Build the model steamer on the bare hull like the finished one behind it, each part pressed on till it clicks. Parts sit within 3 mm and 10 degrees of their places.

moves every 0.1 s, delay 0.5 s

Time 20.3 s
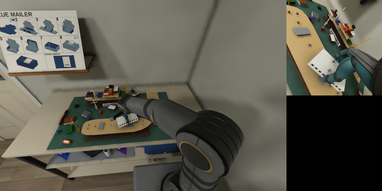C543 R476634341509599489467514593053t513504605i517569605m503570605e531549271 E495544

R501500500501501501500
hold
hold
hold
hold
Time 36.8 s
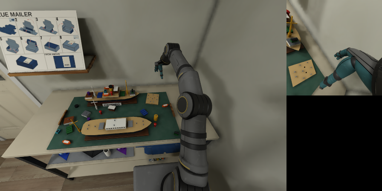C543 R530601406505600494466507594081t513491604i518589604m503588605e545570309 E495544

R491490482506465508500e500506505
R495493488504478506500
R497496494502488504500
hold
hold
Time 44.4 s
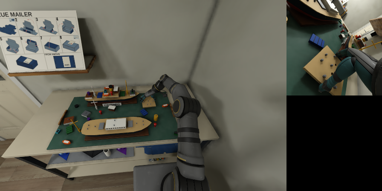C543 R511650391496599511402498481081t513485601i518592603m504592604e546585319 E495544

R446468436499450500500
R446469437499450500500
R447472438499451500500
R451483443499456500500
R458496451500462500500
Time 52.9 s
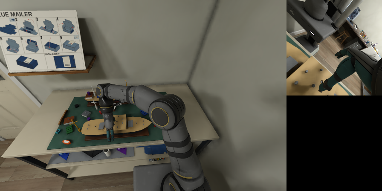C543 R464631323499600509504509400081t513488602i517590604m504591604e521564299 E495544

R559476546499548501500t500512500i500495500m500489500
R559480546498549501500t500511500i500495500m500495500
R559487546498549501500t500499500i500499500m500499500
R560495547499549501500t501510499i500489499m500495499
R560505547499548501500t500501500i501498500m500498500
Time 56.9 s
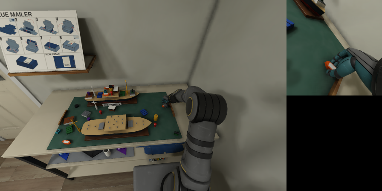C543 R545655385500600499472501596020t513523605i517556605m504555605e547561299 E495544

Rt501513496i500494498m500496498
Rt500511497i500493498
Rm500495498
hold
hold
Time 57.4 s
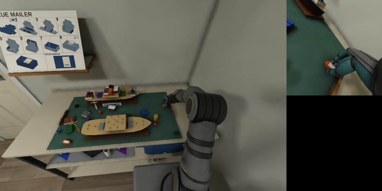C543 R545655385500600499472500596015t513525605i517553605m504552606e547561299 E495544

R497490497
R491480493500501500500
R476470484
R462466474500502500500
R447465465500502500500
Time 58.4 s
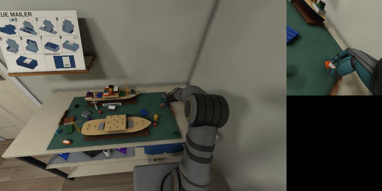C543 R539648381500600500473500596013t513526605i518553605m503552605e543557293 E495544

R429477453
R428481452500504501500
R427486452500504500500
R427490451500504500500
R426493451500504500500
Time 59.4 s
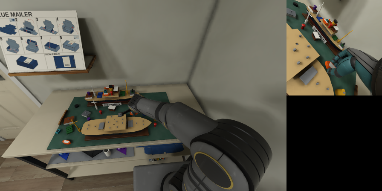C543 R486629346500600500481500598013t513526605i518553605m503552605e537548265 E495544

R483507489
R492505495
R498502499
hold
hold
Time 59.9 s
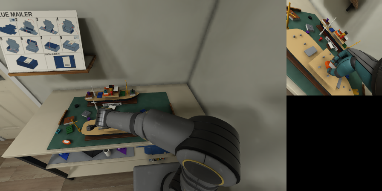C543 R461628330500600500485500599013t513526604i518553605m503552605e529549268 E495544

hold
hold
hold
hold
hold
hold
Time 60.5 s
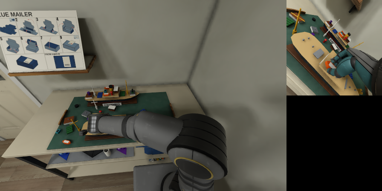C543 R456630327500600500486500599013t513526604i518553605m503552605e527550269 E495544

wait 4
R502500501500501501500
R503502501500502502500
R503503501
R502505501500501502500
R501506501
R500506501t502511498
hold
R501503500
R501501500
hold
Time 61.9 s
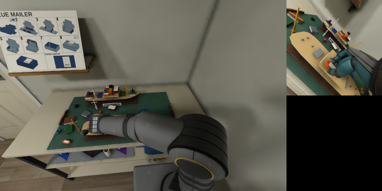C543 R457631327498600500487500599013t513526604i518553605m503552605e527550269 E495544

hold
Rt500505498i500496499m500498499
Rt500500499i500499500m500499500
Rt500499500i500501500m500501500
Rt500499500i500502500m500502500
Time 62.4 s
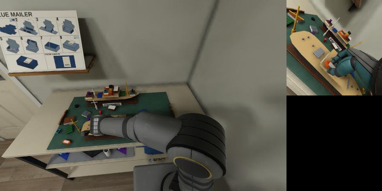C543 R457632327497600500487500599013t514526605i518553605m503552605e526550269 E495544

Rt500498500i500503500m500503500
Rt500498500i500503500m500503500
Rt500495500i500505500m500505500
Rt499496500i500502500
Rt499498500i500501500
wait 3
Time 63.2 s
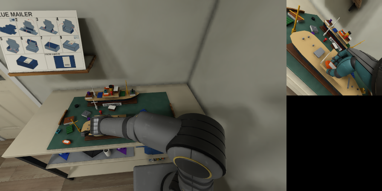C543 R457633327497600500487500599020t514523605i518556605m503555605e526550269 E495544

R501494501
R501488501
R501486501
R501487502
R501491507500500499500
R500495513500500498500
R501499515
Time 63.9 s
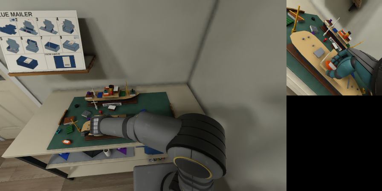C543 R457632327497600500487500599026t513520605i518558605m503559605e527550269 E495544

R500501514
R501504509500500499500
R501506505
R501509502
R501510501
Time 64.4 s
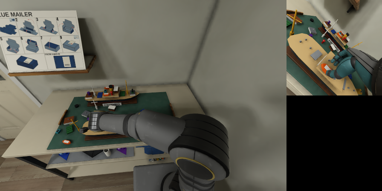C543 R457628329499600500487500599026t513520605i518558605m503559605e527550269 E495544

R501513501
R501515501
R501516501
hold
hold
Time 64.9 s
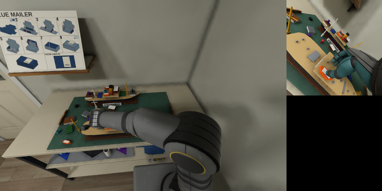C543 R457630332500600500487500599026t513520605i518558605m503559605e526550271 E495544

hold
R501506501500500500500t501499501
R503498502
R508494509
R515490517t501499501
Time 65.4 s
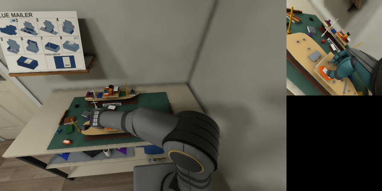C544 R449632332499600499484501599025t512521604i518558605m503559605e519553273 E495544

R524485528
R530482534
R525486529
R516491518
hold
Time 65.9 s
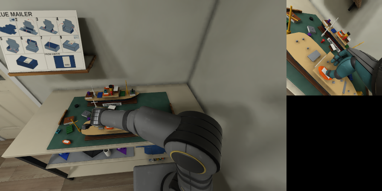C543 R454629336499600498485502599026t513520605i518558605m503559605e523550275 E495544

hold
hold
hold
B499502500
B495510500
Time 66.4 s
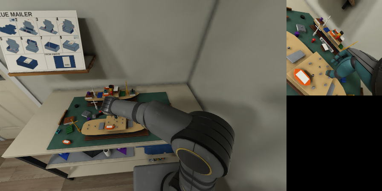C543 R466625342499600499487501599026t513520605i518558605m503559605e529550270 E495544

B490521500
B485533500
B481542501
B477551501
B474557501
B472562500
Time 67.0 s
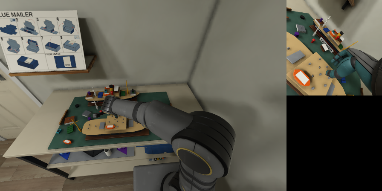C544 R457626341499600499484501599026t513520605i518558605m503559605e523552271 E495544

B471564501
B471564501
B472561501
B474557500
B477551501
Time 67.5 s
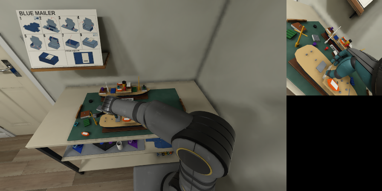C544 R460627339499600499485501599026t513520605i518558605m503559605e528552269 E495544

B481543501
B485533501
B490522500
B495511500
hold
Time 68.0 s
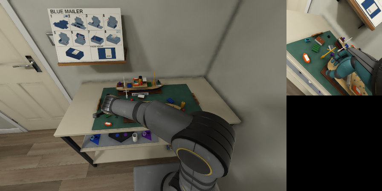C543 R466627343499600499485501599026t513520605i518558605m503559605e534553273 E495544

hold
hold
hold
hold
hold
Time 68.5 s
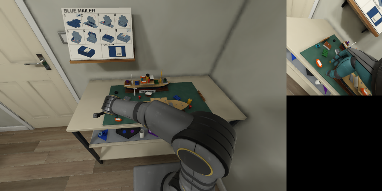C543 R462623344499600499485501599026t513520605i518558605m503559605e527549273 E495544

R508495505500499500500i500501500m500501500
R518491511500498500500t500494499i500507500m500506500
R534490521500496500500t500488499i500512500m500512500
R548493529500494500500t500484500i500516500m500516500
R560497536500493500500t500483500i500516500m500516500
R567499540500492500500m500511500
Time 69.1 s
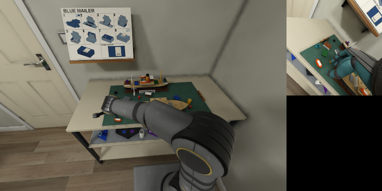C544 R463623346499600499486501599026t513520605i518558605m503559605e527548274 E495544

R571500543500491500500
R573501544501491500500
R574502545501490500500
R574503545501490499500
R574506545501490499500
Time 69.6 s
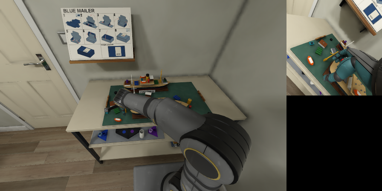C544 R475620353499600499480501598059t513504605i518576606m503575606e532547272 E495544

R573509545501490499500
R572513544501491500500
R572517543501491500500
R571520543501491500500
R570523542501490500500
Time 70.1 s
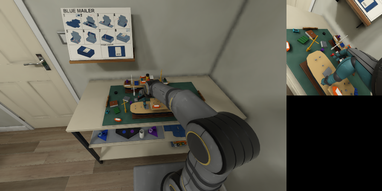C544 R503621370499600498469501595071t513497604i518581605m503581605e534547275 E495544

R570524542501490500500
R570525542501491500500
R570527542501491500500
R567530540501492500500
R558535534501493500500
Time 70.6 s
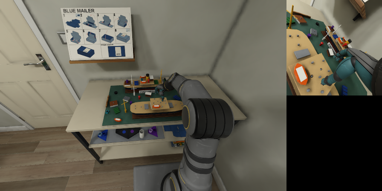C544 R530626386500600499458501591071t513497604i518581605m503581605e537552291 E495544

R546538527501494500500
R529536518
R516530510
R506519504
R502510501
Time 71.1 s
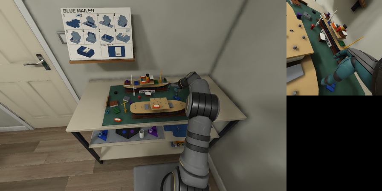C544 R557636402500600499447501585071t513497604i518581605m503581605e549568311 E495544

hold
hold
hold
hold
hold
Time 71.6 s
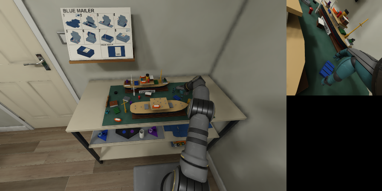C544 R569648410499600500442500582071t513497604i518581605m503581605e557584320 E495544

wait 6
R500504501t500505500i500495500m500495500
R500508502500500499500
R500512502t500505500i500496500m500495500
R500513502t499505500i500495500m500495500
R501510501t499505500i500495500m500495500
R501506500t500505500i500495500m500495500
Rt500504500i500495500m500495500
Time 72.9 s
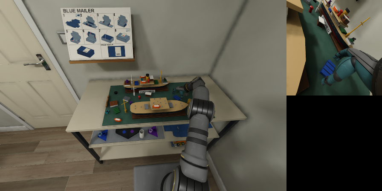C544 R569650410500600500442500582069t513498605i518579605m503580605e557584320 E495544

Rt500504500i500495500m500495500
Rt500499500i500495500m500495500
Rt500502500i500499500m500499500
Rt500508500i500498500
Rt501513499i500496499m500499499
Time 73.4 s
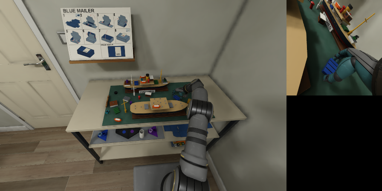C544 R569654410500600500442500582052t513506605i518571605m503572605e558586321 E495544

Ri500494499m500497499
Rt501512499i499492499m500495499
Rm500494499
Rt500511499
hold
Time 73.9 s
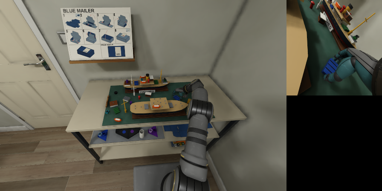C544 R569654410500600500442500582048t513508605i518568606m503569606e558586321 E495544

hold
R499489499
R495478498500501500500
R485464492500503500500
R473455485500506500500
R459452477500510500500
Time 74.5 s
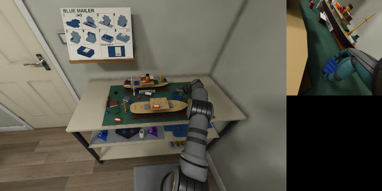C544 R569654410500600500442500582046t513509604i517568605m503568605e558586321 E495544

R448452471500513500500
R440456466500514501500
R437460464500515501500
R434466462500516501500
R432471461500516500500
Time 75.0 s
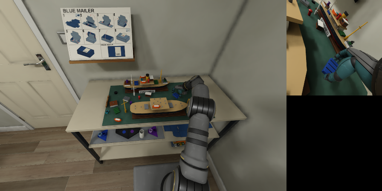C544 R564644408501600500445500584046t513509604i517568605m503568605e555579318 E495544

R431478460499517500500
R429485460499517500500
R429495460500517501500
R431505462500517501500
R443520469500514501500
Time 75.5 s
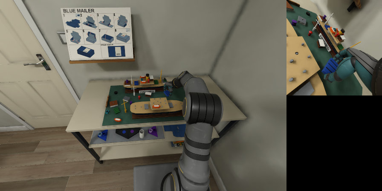C544 R541628395500600500463500593046t513509604i517568605m503568605e541558301 E495544

R458533477500510501500
R475536487500506501500
R487532493
R496521497500502500500t499511499i501492500
hold
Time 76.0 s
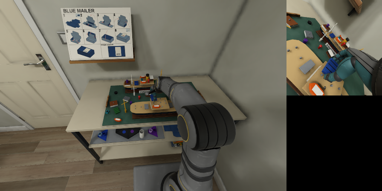C544 R515624380500600500485500599046t513509604i517568605m503568605e532549283 E495544

hold
hold
hold
hold
hold
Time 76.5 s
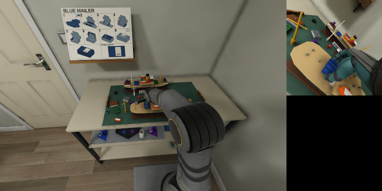C544 R506636375500600500492500600046t512509604i518568605m503568605e527550283 E495544

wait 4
R500500502500501502500t501512499i499493499
R500500503500502503500
R500502503500502503500
R500503502
R500504501
R501505500
R501506500
R501507500
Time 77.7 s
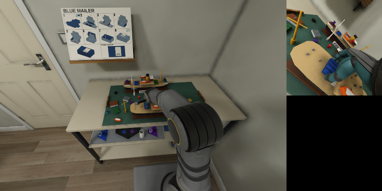C544 R506636376499600500493500600046t512509604i518568605m503568605e527550284 E495544

hold
Rt502512499
hold
hold
Rt500506500i500496500m500498500
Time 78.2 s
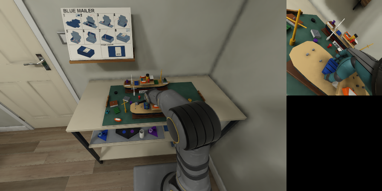C544 R506638376497600500494500600046t512509604i518568605m503568605e526551284 E495544

Rt499500500i500499500m500501500
Rt499499500i500501500
Rt500499500i500502500m500502500
Rt500498500i500502500m500502500
Rt500497500i500503500m500503500
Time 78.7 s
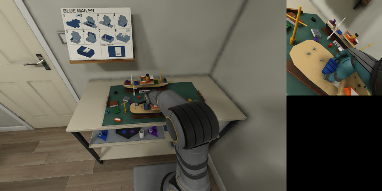C544 R506639376497600500494500600046t513509604i518568605m503568605e526551285 E495544

Rt500496500i500505500m500505500
hold
Rt500499500
hold
R500497500
R500491500
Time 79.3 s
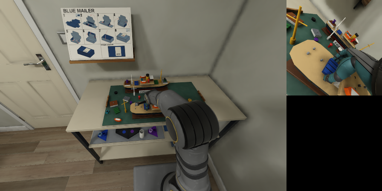C544 R506639376497600500494500600053t512506605i518571606m503571605e526551285 E495544

R501488500
R501487500
R501491507
R500494518500500499500
R500498526500500498500
R500500526
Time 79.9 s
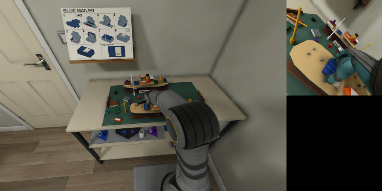C544 R506639376497600500494500600059t512503605i518575606m503575605e526551285 E495544

R500502520500500498500
R501505511
R501508505
R501512502
R501514501
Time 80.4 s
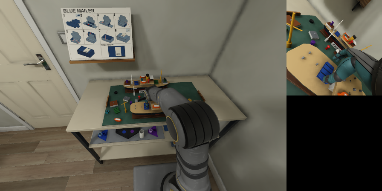C544 R506635380498600500494500600059t512503605i518575606m503575605e526551286 E495544

R501517500t501501500
R501518499
hold
R501517499t501503501
Rt502503501
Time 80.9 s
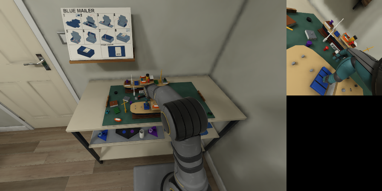C544 R506637385500600500494500600060t512503604i518575606m503575605e524553291 E495544

hold
Rt502504501
hold
Rt503505501
hold
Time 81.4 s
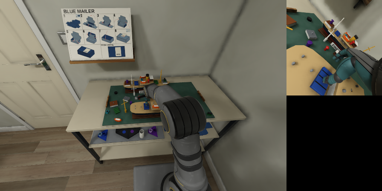C543 R505638385499600499494501600060t512502604i518575606m503575605e524554293 E495544

R501511499502500500500t503499502i500506500m500506500
R500502500501500500500t503496502i500508500m500507500
R497494503500499500500t504495501
R492486505t504493500e495500497
R479483513502497500500t503494499
R462487522502496500500t499497499
R446498530502494500500t498499499
R433508534502493500500
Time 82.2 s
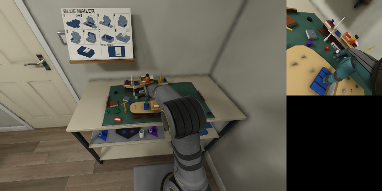C543 R505637385499600497494503600065t512502606i518580606m503580605e524554293 E495544

R425514531501492500500t499500500
R420517524501491500500t499500500
R417518512501491501500
R415519500502490501500
R419519492502491501500
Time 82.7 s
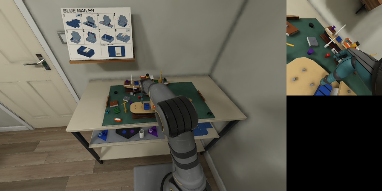C543 R494634389500600498489502599074t514496605i518583606m503582605e519558294 E495544

R426518488502492500500
R441518488501494500500
R458517490
R475514493500497501500
hold
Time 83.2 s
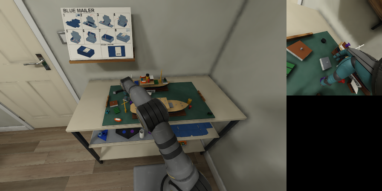C543 R464640396500600498478502598074t513496605i518583606m503582605e506572304 E495544

R496504499
hold
hold
hold
hold
